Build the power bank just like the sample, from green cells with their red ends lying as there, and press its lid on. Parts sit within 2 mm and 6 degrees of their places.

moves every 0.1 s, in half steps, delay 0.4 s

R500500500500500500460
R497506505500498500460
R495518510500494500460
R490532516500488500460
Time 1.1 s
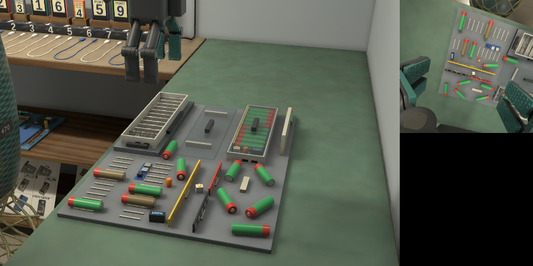C526 R483565444500600500525500597112e383501377

R485544519500482500460
R480556523500468500462e515522482
R480564528500448500500e524534476
R481564527500436500500e529538474
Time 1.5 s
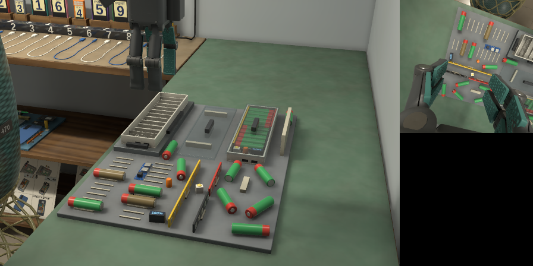C526 R482569446500600500520500598056e384502377

R483558525500430500500e527540474
R484552522500428500500e528540476
R485550519503428501500e529540478
R485550519503428501500e529540478
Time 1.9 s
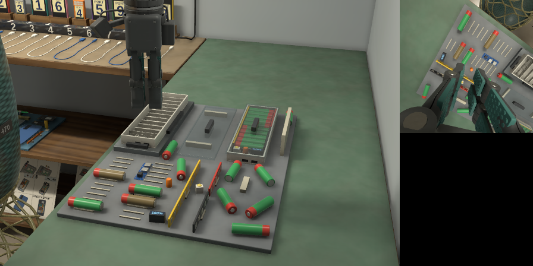C526 R478583451500600499485501599018e389508373

R487552519500428500500e529542480
R485560519500428500500e532544483
R486568521500430500500e533544485
R487572519500442500500e534540489
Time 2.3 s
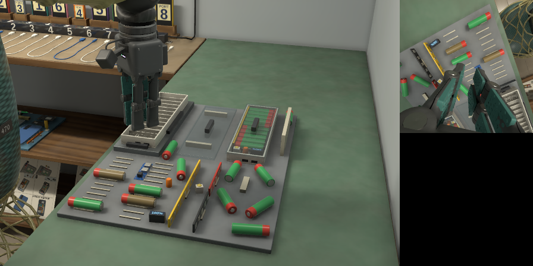C526 R475594456500600500435500576018e395516368

R488568514500460500500
R492554509502476499500
R496540506502486499500
R499522503
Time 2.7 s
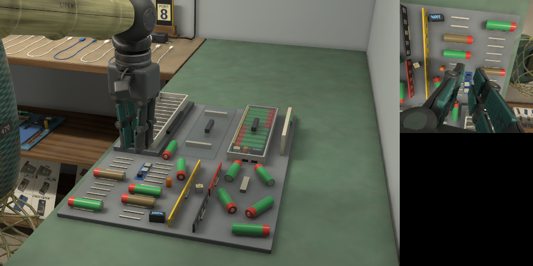C526 R472611460500600499405500531018e403526365

R498508501500498500500
hold
hold
R501502502
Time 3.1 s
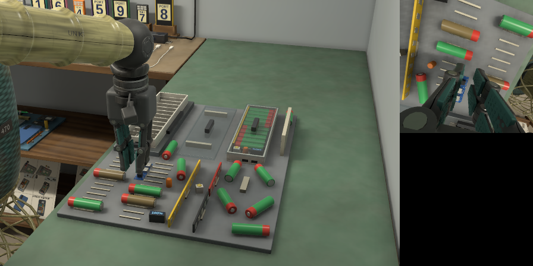C526 R471618461500600500402500522018e406529364

R503516501
R504528501e516514503
R503528501e513514500
R500522500e508508499
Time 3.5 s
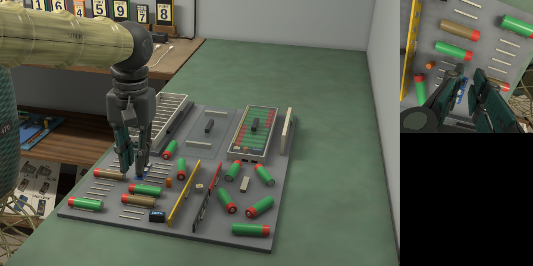C526 R471619461500600500402500522018e406529364

R498514501e506506500
R500508500
R500504500
hold
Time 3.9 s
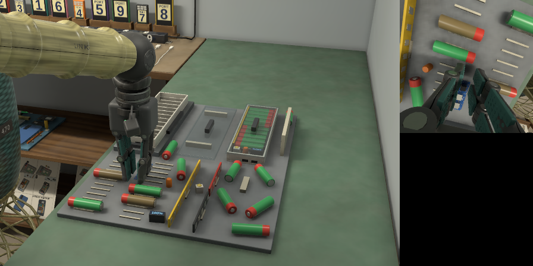C526 R471624461500600500402500522018e408532364

R501500502500500500482
hold
hold
hold
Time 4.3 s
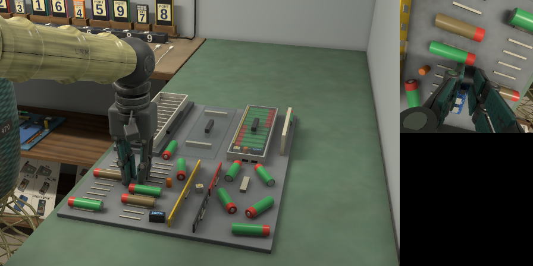C526 R471625461500600500402500522018e409532364

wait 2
R500486500498502501500
R499472503497504499500
R497458509497512499500
R495448516494522500500e492462521
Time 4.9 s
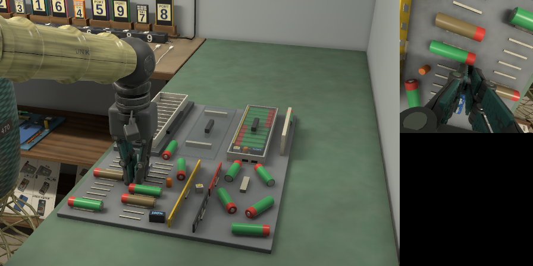C526 R471626461500600500402500522009e409532364

R493444530490540501500e502446546
R489446544486556502500e510428568
R488456548484566503500e516424581
R488468548485570505500e519432584
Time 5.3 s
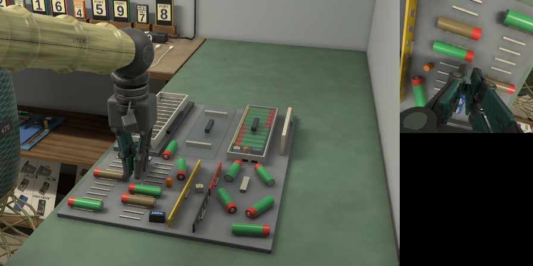C526 R471619462501600498404501528009e407526367

R489480545485570507500e521442586
R491488545486570509500e523450583
R490494547487570511500e523460579
R491496549489570512500e522468573
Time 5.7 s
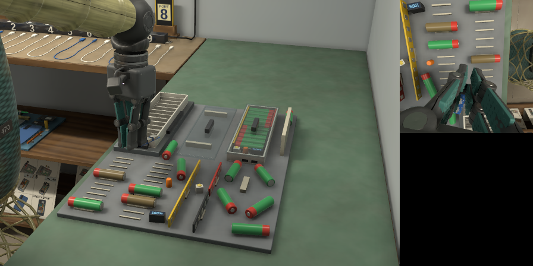C526 R468608471496599488425505566009e410511384

R488500554492570513500e522476568
R484500560492568513500e520480563
R484502562495554510500e520486555
R486506559499538509500e518492543
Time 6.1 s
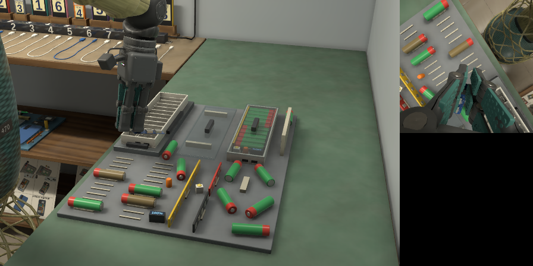C526 R466605483479597484475510596009e415501402

R488514542500524506500e516500529
R493518525501512502500
R495512512
hold
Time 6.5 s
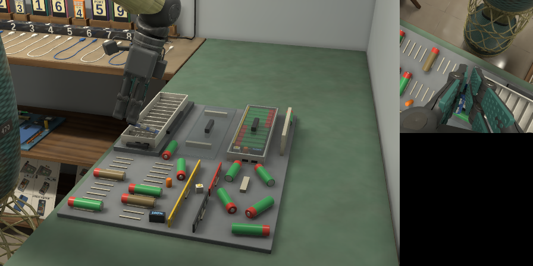C526 R463606495467594490512514598009e419497414

hold
R500500500500500500500
hold
R501504502501500502500
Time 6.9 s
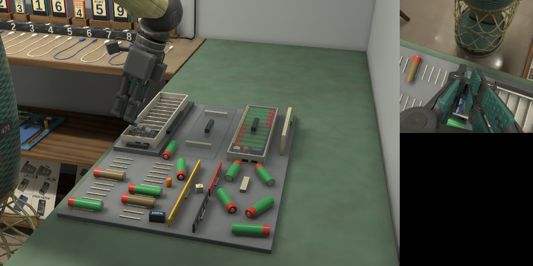C526 R462609500465593493520515597009e421498417

R499510503
R501518502
R501520502
R498516501
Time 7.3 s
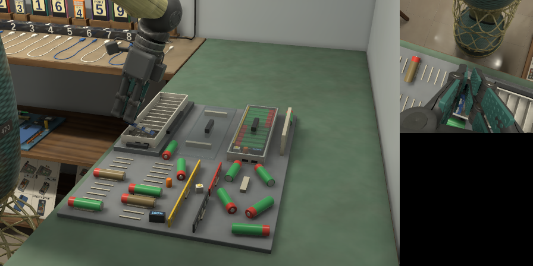C526 R462609500465593494520514597009e421498417

R500512500
R500510500
R500508500
R501504502
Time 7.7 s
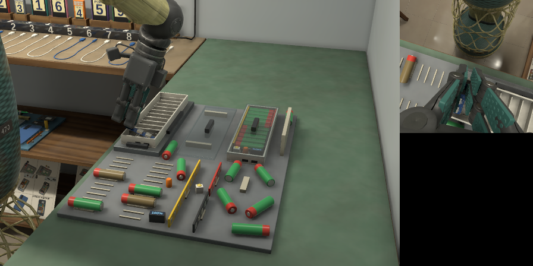C526 R462613500464593494520514597009e423499418

R501500504502502499500
R500502500513506496500e495514458
R498506494527510491500
R499504492523508493500
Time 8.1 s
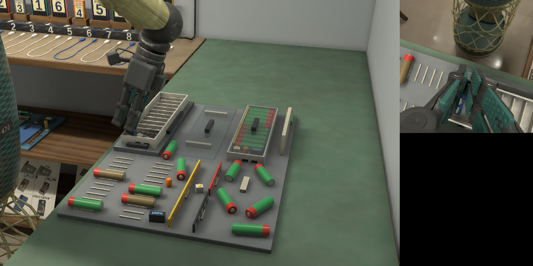C526 R462615500464593494520514597009e424500418

R501502497509502495500
hold
R501500502497500499500
hold
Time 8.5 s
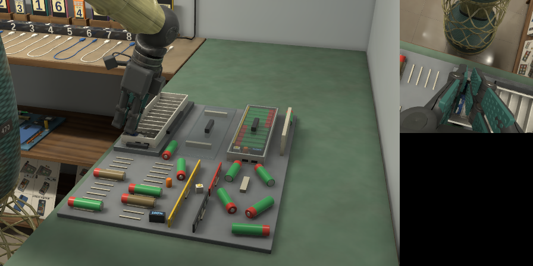C526 R462615499468595508525500597009e421503407

hold
R500500500500500500510
R500500500498500501506
hold
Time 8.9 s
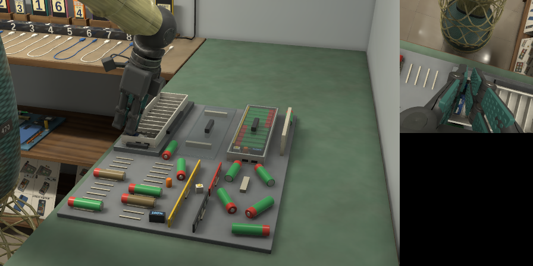C526 R462616499469595508525500597009e421503407

hold
hold
hold
R503488497500498500500
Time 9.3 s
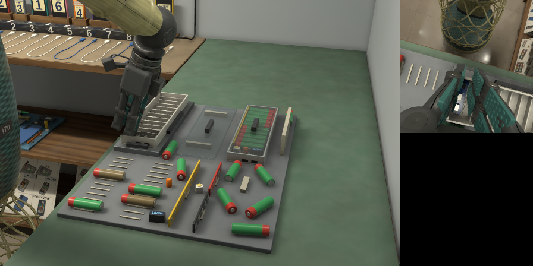C526 R462616499469595507525501597015e421503408

R506478492499492498505
R515478476501480496500
R527484460501466496500
R533494453500450494500e508524472
R531500454499434492500e512526473
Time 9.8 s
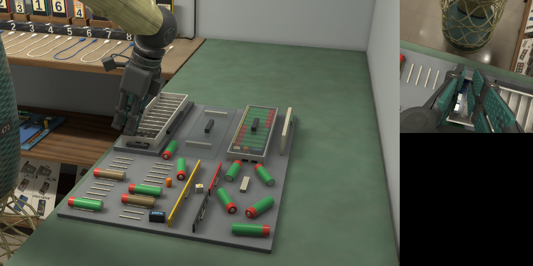C526 R463613498470595506523501597018e420502407

R525500460501428489500e508524474
R521498466501426489500e504522473
R518500471503426491500e502524468
R516500472506426492500e498526463
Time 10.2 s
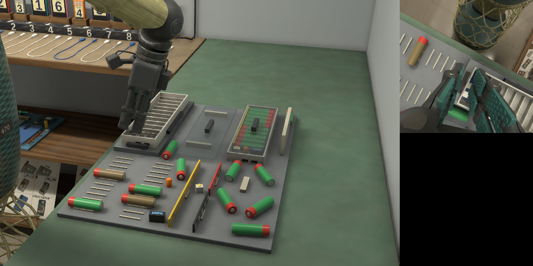C526 R468611490473596498493500600020e421506401

R516500472506426492500e497530457
R514500472506426492500e495534453
R516500472508428493500e492538450
R516500472510428497500e489542447
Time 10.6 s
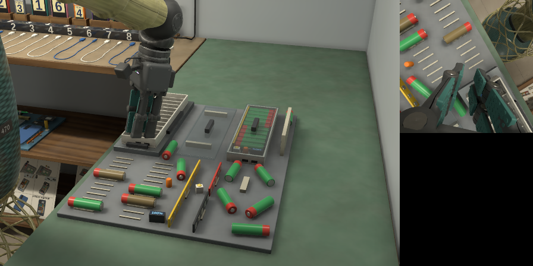C526 R473611482485598488436500577020e421512394

R517500469510426497500e487546445
R519502469510426499500e488550443
R524502463509428501500e488554443
R526506458509430501500e487558445
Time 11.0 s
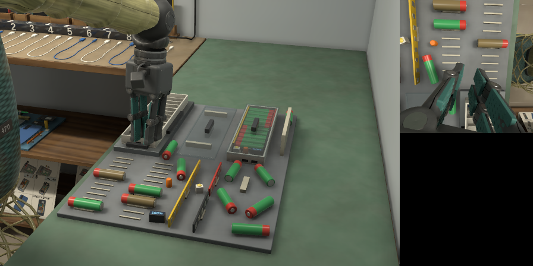C526 R477611475497599489405500531020e419520382

R529518453509438501500e488558451
R528528455507448502500e493552460
R520532470503466501500e500538475
R510528486500482500500
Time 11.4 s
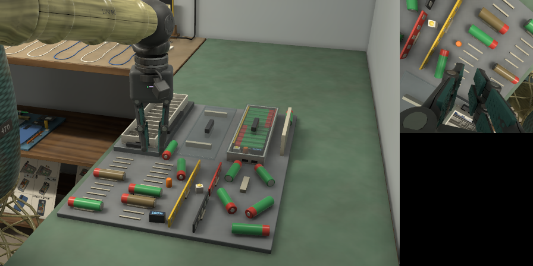C526 R482612467501600496403500476020e416532370

R503516497500492500500
hold
hold
hold
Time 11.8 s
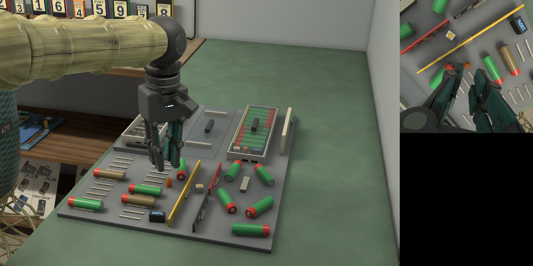C526 R486618460500600499413500451020e416541364

hold
hold
R501506502
R501512502
R501516502
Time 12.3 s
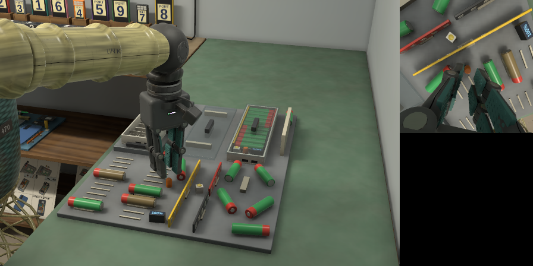C526 R486619460500600499414500449020e416541364

R500518500
R500514500
R501510502
hold
hold
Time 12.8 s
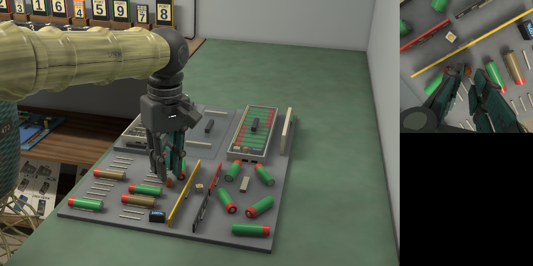C526 R486622460500600499414499449020e417542364

R500500500500500500480
hold
hold
hold
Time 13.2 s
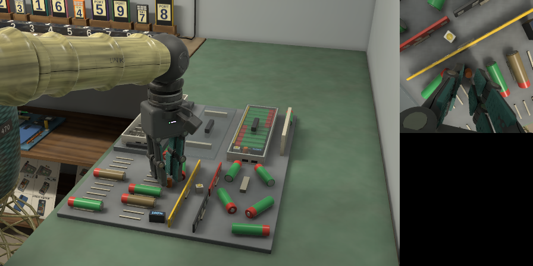C526 R486624460500600499414500450020e417542364

hold
hold
R499486503
R498472507500502500500
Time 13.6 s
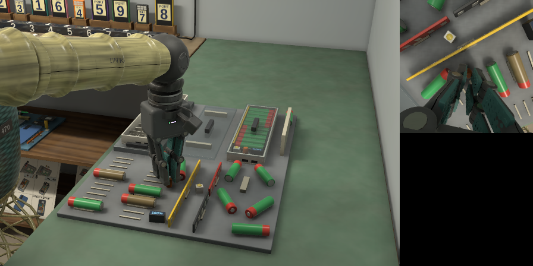C526 R486624460500600499414500450011e417542364

R494460519501506502500e501486508
R486456536501514504500
R481462559503526510500
R473468578506540513500
R470482590509554516500e529474543
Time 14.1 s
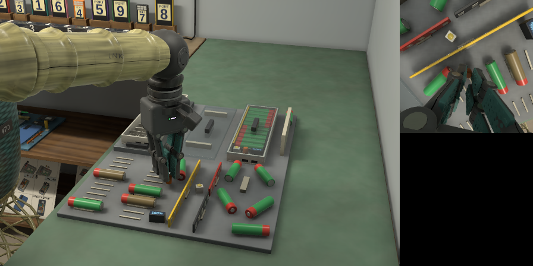C526 R486620461500600500413500451011e417540365

R467494593512564517500e528482539
R466500595516564516500e524484534
R465500593515556514500e519484532
R468504582511540509500e519486532
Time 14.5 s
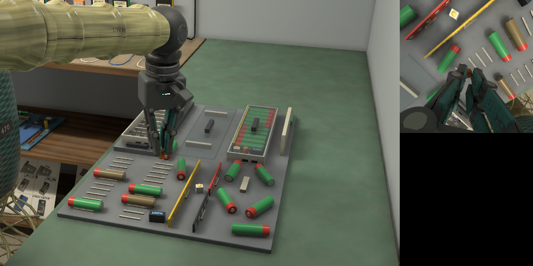C526 R481612475493600504404495473011e422533374

R475512565508524506500
R484520543507512502500
R491522524504506501500
R495514510
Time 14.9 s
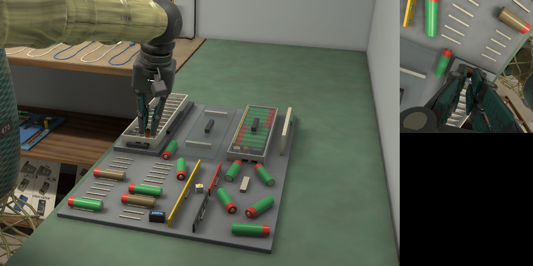C526 R473612497487598518403484518011e427529382

R499506503
hold
hold
R502504499
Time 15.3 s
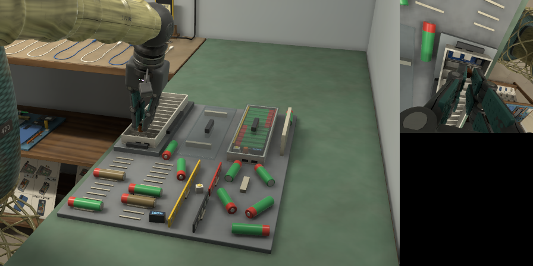C526 R471615503487597522404482523011e429528386

R504506499501500502500
R502508499
R501506502
R499506503
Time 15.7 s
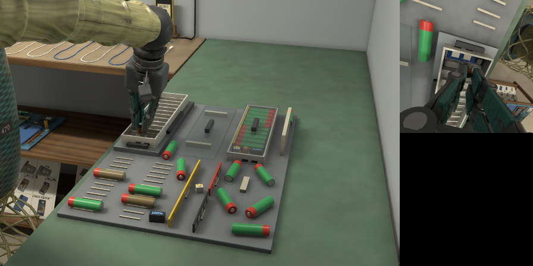C526 R471616503487597522404482523011e429529385

R501506502
R504504499
R503502497497500499500
R500502500487500492500
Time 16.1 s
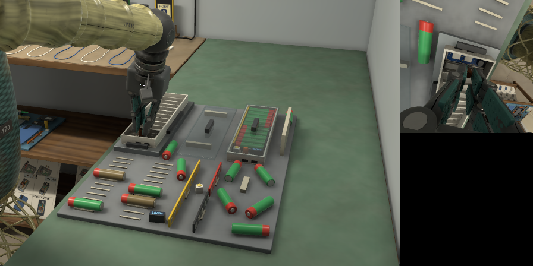C526 R471618503486597522404481523011e430529386

R497506505476500485500
R496508508471500482500e501438569
R497508505472500484500e501444569
R499504503482500491500
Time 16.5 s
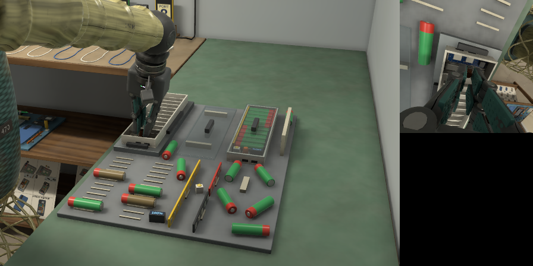C526 R471618503490598516404487524011e430527388

hold
R501502497
hold
R501502497499500498510
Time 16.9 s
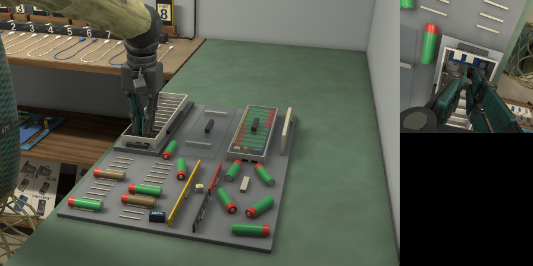C526 R470620505499600500403499525011e430516401

R502502499499500498506
R500502500500500500500
hold
R500498500
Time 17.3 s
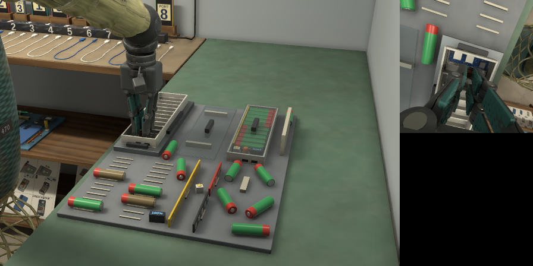C526 R471620504500600500403500525014e430516401

hold
hold
hold
hold
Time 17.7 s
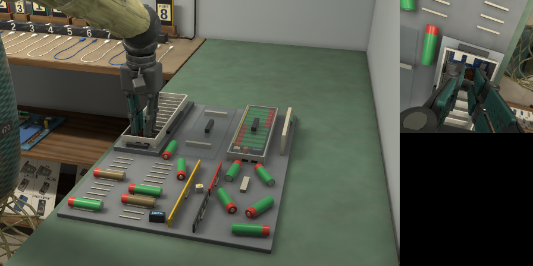C526 R471620504500600500403500525017e430516401

R498486501
R501474497500500500497
R510470478
R517478455e479508461
R526488431e476520445
R534496416e471524438
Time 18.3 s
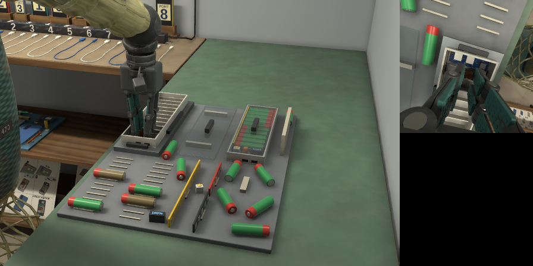C526 R471618504500600500403500525017e429514400

R540500403e468528433
R543500393e463530432
R546500388e462532435
R546500388e461532439
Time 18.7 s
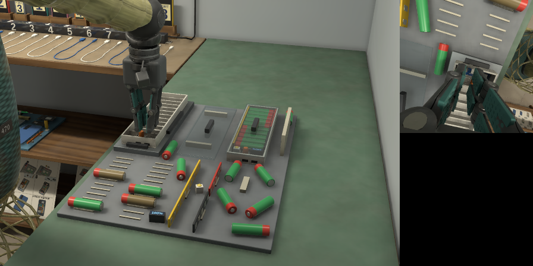C526 R475614493500600500403500525014e423518389

R543498393497500499500e464530447
R539500401e469526455
R534506417e479524467
R528514436e486520477
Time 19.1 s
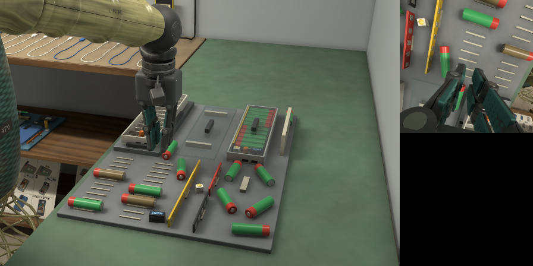C526 R485614469499600501403499525014e415525374

R517522461e496516487
R508522480e502512493
R504514494
R502504499
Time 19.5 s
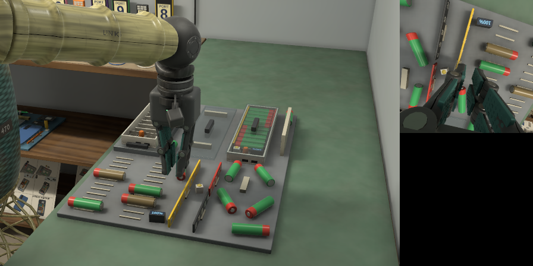C526 R493615447500600501403499525014e409531365

hold
hold
hold
R498506501
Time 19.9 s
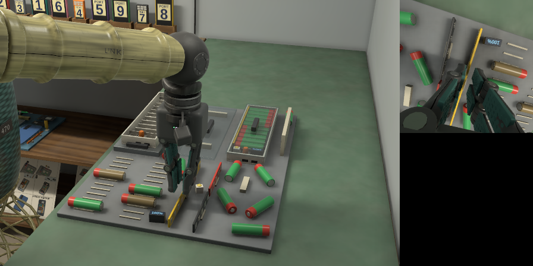C526 R495619444500600500403500525014e409533364

R498512501
R500516500
R500516500
R500514500
R500510500
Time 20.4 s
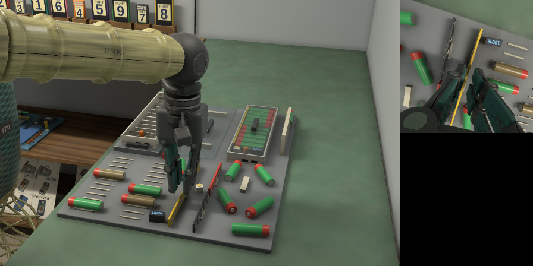C526 R494619444500600500403500525014e409533364

hold
hold
R499500503500500500486
hold
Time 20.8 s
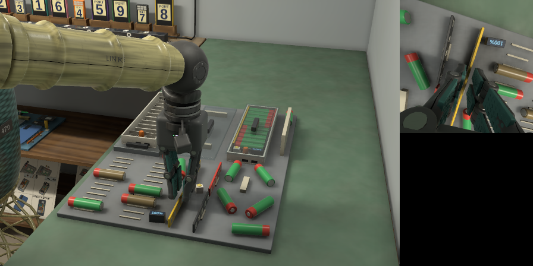C526 R494623444500600500403500525014e410534364

R500500500
hold
hold
hold
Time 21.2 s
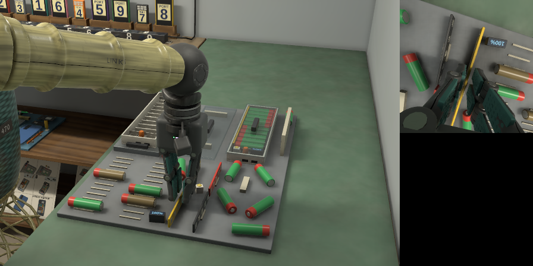C526 R494623444500600500403500525003e410534364

R501486502
R499472504
R495458516e496488506
R489452531
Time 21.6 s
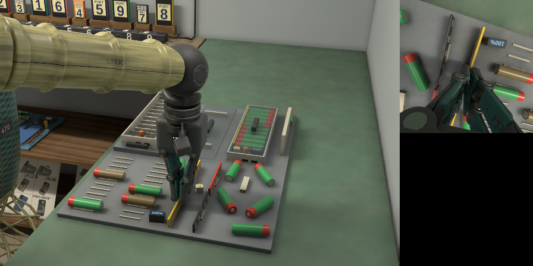C526 R494623444500600500403500525003e410534364

R484456554
R479464576
R471480598e530468547
R466492610e538472553
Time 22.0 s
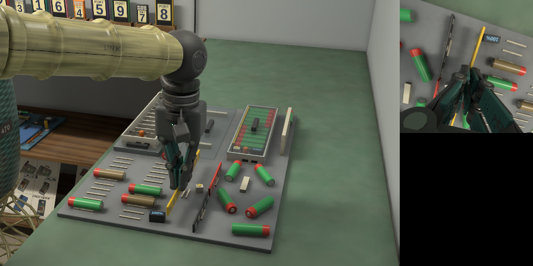C526 R493615447500600500403500525003e409531366

R465498612e541472562
R466500614e543470568
R464500615500500500500e543470574
R464500617e542472579
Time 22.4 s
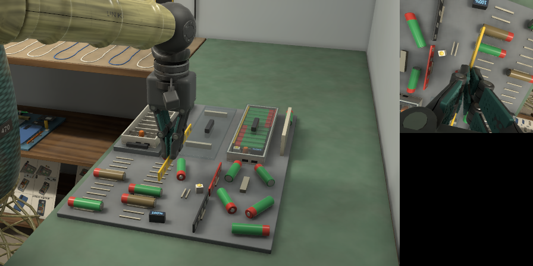C526 R486610470500600499403500525003e415523376

R464500617e542474583
R466500614e540476584
R468500607e535478583
R469500600e530482579
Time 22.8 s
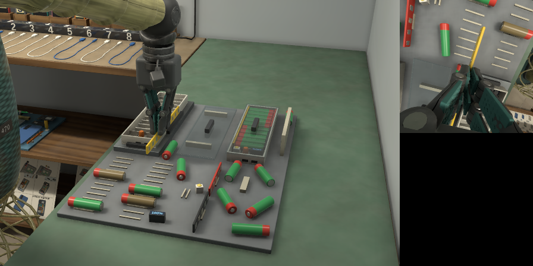C526 R480610493500600498403501525003e424516393

R475502584e524488568
R479506566e520494555
R487512544
R493516525
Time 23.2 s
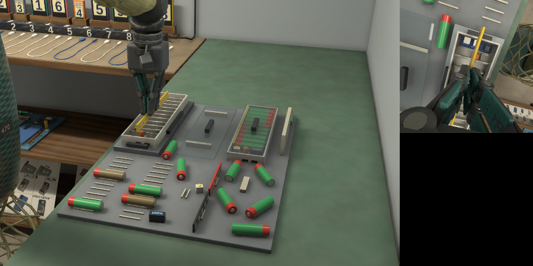C526 R472610516500600498403501525003e432510412

R497512511
R499504503
hold
hold
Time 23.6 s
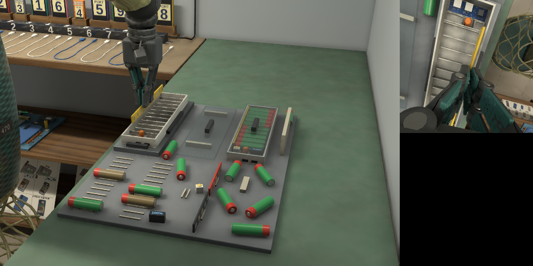C526 R469613527500600499403500525003e436510421

R500500500499498503500
R497502499500498506500
R497508499
R498512501
